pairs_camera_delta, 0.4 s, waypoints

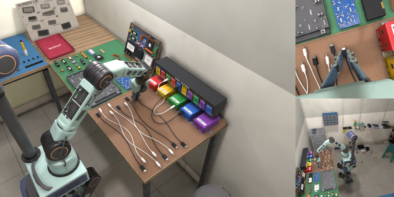R -75 -11 1547, -19 49 85, 80 -42 43, 16. Base. Camera 1082, -1 -72 -69

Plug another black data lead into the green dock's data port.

position x=+2 y=-6 z=-8 rotation rx=+0.3 ry=+0.3 rz=+0.6 grip=-16 | base forward=+0 left=+0 turn_left=+0.0
